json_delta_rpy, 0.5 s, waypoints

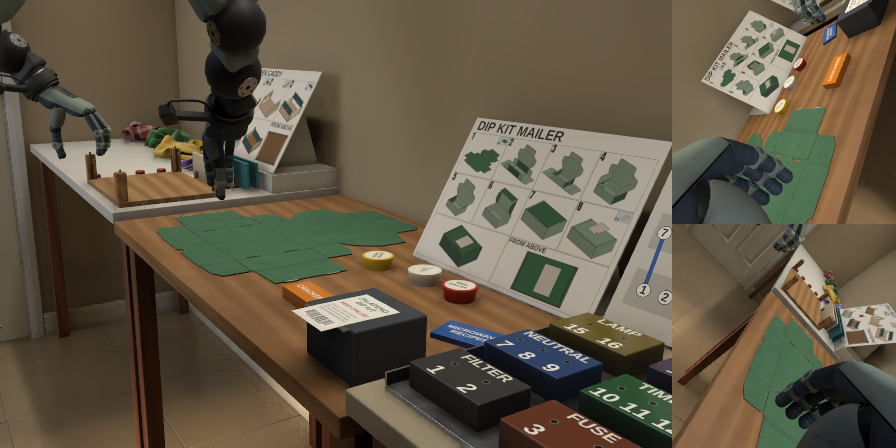R 451 -187 1004, 6 7 -100, 57 82 9, 54, tips 13 7 105, 18 73 105, 3 73 105, -10 74 102. L 457 170 1021, 4 -7 -100, -65 76 -8, 54, tips 13 -7 105, 18 -73 105, 3 -73 105, -10 -74 102. Base. Camera -223 -929 1198, 77 59 -25, 61 -79 0

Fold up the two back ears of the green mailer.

{"right": {"position": {"x": -0.2, "y": -0.9, "z": 0.2}, "rotation": {"roll": 0.1, "pitch": 0.2, "yaw": -0.1}, "grip": 0.68, "thumb": {"thumb_x": 0.0, "thumb_y": -1.0, "thumb_z": 0.0}, "index": {"index_x": 0.0, "index_y": 0.1, "index_z": 0.0}, "middle": {"middle_x": -0.1, "middle_y": 0.3, "middle_z": 0.0}, "ring": {"ring_x": -0.1, "ring_y": 0.2, "ring_z": 0.0}}, "left": {"position": {"x": -13.1, "y": 20.6, "z": -18.8}, "rotation": {"roll": -0.1, "pitch": -0.7, "yaw": -5.5}, "grip": 0.68, "thumb": {"thumb_x": 0.0, "thumb_y": 0.9, "thumb_z": 0.0}, "index": {"index_x": 0.0, "index_y": -0.1, "index_z": 0.0}, "middle": {"middle_x": -0.1, "middle_y": -0.3, "middle_z": 0.0}, "ring": {"ring_x": 0.0, "ring_y": 0.4, "ring_z": 0.0}}, "base": {"forward": -0.1, "left": 0.0, "turn_left": 0.0}}
